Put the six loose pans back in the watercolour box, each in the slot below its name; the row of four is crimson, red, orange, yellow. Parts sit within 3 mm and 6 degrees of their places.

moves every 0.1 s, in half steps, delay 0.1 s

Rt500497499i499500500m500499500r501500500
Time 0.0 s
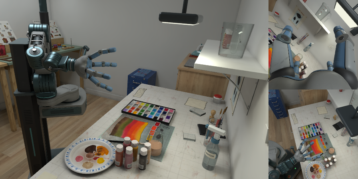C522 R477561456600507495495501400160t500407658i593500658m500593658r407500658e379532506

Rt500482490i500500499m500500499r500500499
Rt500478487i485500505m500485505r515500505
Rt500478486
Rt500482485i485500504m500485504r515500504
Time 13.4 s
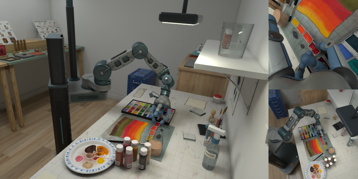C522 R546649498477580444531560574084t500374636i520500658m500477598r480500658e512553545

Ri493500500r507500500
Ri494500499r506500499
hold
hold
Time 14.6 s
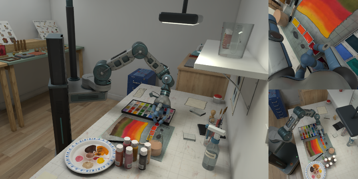C522 R546648498477580444531560574084t500374636i513500659m500477598r486500659e511552545

R523460531499500498500
R543468555498500496500
R559480577498502495500
R565492587495502494500
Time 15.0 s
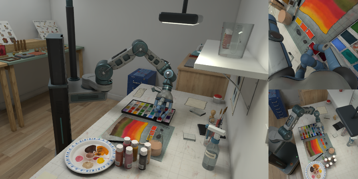C522 R551641504479580444532560573084t500374636i513500659m500477598r486500659e512550550

R565498587495500494500
R558502579498500495500
R550506567498500495500
R538512551e526532543
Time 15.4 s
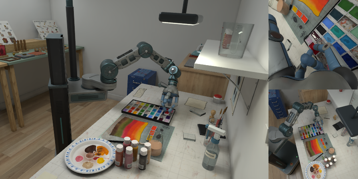C522 R566640524482579442535560572084t500374636i513500659m500477598r486500659e523557567

R529514535e520532530
R517514519
R508512507
R501506502
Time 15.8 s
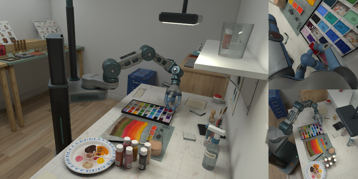C522 R571643530483579441536560571084t500374636i513500659m500477598r486500659e526562571

hold
hold
R500500500
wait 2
R500508500501498497500
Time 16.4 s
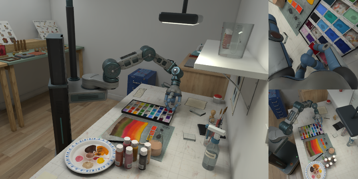C522 R571644530483579441536560571084t500374636i513500659m500477598r486500659e526562571

R498516501
R497516499
R500512500
R498506501
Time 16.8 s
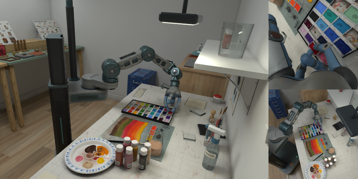C522 R571647530484580441536560572084t500374636i513500659m500477598r486500659e525563570

R495502502
R495500502
R495502502
hold
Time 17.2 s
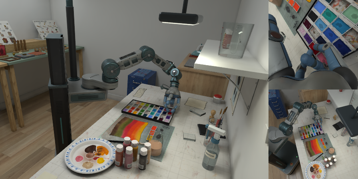C522 R570647531485580441536560572084t500374636i513500659m500477598r486500659e525562570

R498502501
R500504500i497500498r504500497
Ri497500497r505500497
Rr506500496
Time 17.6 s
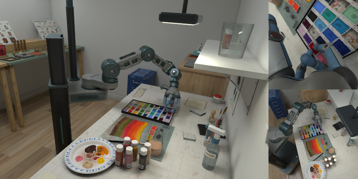C522 R570648531485580442536560572084t500374636i513500659m500477598r486500659e525562570

Ri495500497r508500495
Ri494500497r510500495
Ri492500496r512500494
Ri503500500r497500500
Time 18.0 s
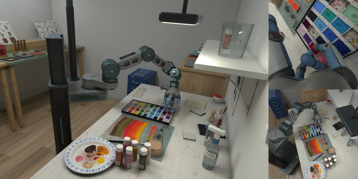C522 R570648531485580442536560572084t500374636i514500658m500477598r486500658e525563570

Ri505500500r495500500
Ri506500500r494500500
Ri503500500
Rr499500500
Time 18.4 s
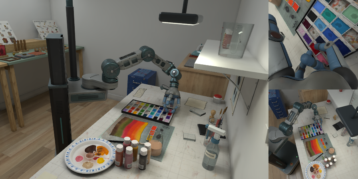C522 R570648531484580442536560572084t500374636i518500658m500477598r481500658e525563570

Rr501500500
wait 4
R499486498
R498472495
R486462480
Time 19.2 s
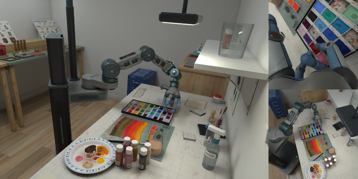C522 R570647531484580442536560572084t500374636i518500658m500477598r482500658e525562570

R473462460501500502500
R455468435502502504500
R443480418501502506500e463472438
R439490409501500508500
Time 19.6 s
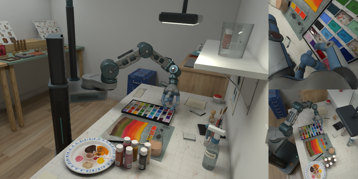C522 R565640523483580442536560572084t500374636i518500658m500477598r482500658e520554564

R438496407503500507500
R437504410503502507500
R438510412503502507500
R447514421
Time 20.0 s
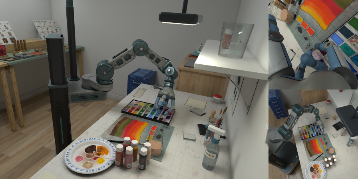C522 R551639503479580443533560573084t500374636i518500658m500477598r482500658e512549550

R454518433501500502500
R465522452499500503500
R477524469
R490522483
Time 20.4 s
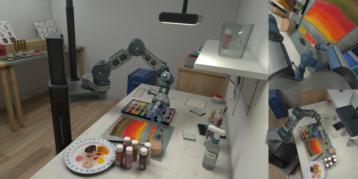C522 R541642489476580444531560573084t500374636i518500658m500477598r482500658e507548540

R497514493
R499506498
hold
hold
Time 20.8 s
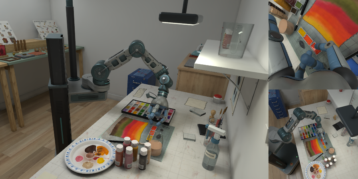C522 R540646486476579444531561573084t500374636i518500658m500477598r482500658e507549538

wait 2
R501502502
R501506502502498499500
R501512502
R498516501
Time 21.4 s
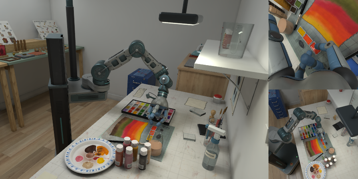C522 R540647487477580444531560574084t500374636i518500658m500477598r482500658e507549538

R500514500
R500510500e499508498
Re497510497
hold
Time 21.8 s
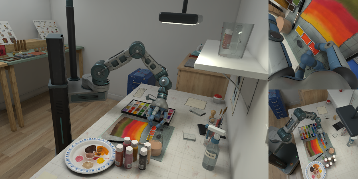C522 R540649487477580445531560574084t500374636i518500658m500477598r482500658e508551538

hold
Ri494500500r506500500
hold
Ri494500500
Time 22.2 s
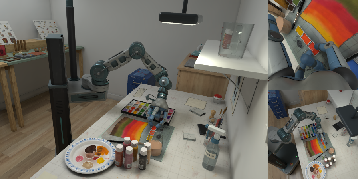C522 R540649487477580445531560574084t500374636i515500658m500477598r486500658e507552538

hold
Ri496500499r503500499
Ri494500499r506500498
Ri493500498r508500497
Ri491500496r509500495
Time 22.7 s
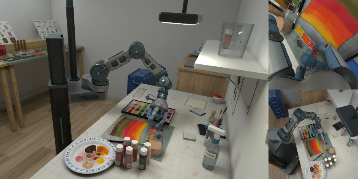C522 R540649487477580445531560574084t500374636i513500659m500477598r486500659e507552538

Rr510500495
Ri492500495
hold
hold
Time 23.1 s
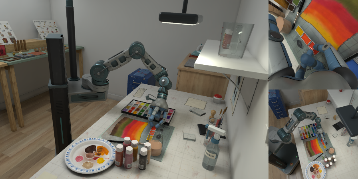C522 R540649487477580445531560574084t500374636i514500659m500477598r486500659e507552538

R500488500
R501476502
R507466516
R518462536499500498500
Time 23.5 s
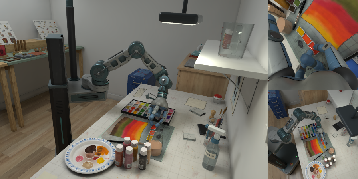C522 R540647487477580445531560574084t500374636i514500659m500477598r487500659e507550538

R532468562498500496500
R540478583498500495500
R547490595495500494500
R548498597497500493500
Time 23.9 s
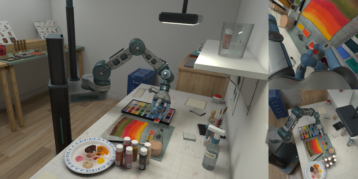C522 R547640501480580443533560573084t500374636i514500659m500477598r487500659e509548549

R543502586497500493500
R535506572
R527510556499500498500
R521514541
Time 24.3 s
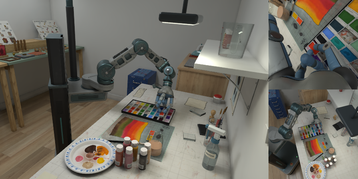C522 R555641517483579442535560572084t500374636i514500659m500477598r487500659e513550558

R512514521
R504512509
R501506502
hold
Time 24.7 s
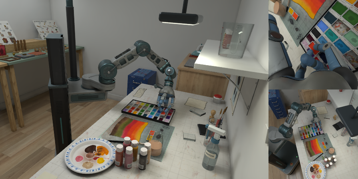C522 R558643523483579442535560572084t500374636i514500659m500477598r487500659e516553562

hold
R500500500
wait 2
R501508497501500497500
R501518497e497512493
R501518497
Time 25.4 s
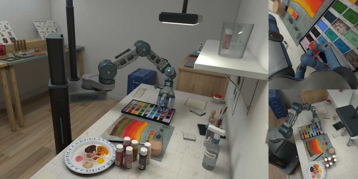C522 R558645523484580442536560572084t500374636i514500659m500477598r487500659e516554562

R500512500
R498506501
R496502500
R495500502
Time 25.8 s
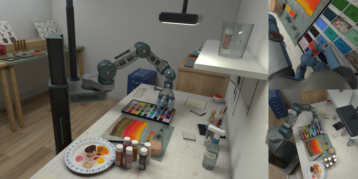C522 R558647523484580442536559572084t500374636i514500659m500477598r487500659e516555561

R495500502
R496502502
R498504501
R500504500
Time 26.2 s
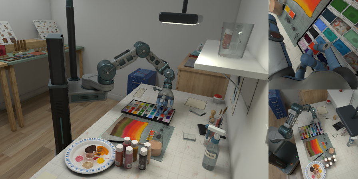C522 R557647523484580442536559572084t500374636i514500658m500477598r486500659e515554561

hold
R500502500
hold
hold
hold
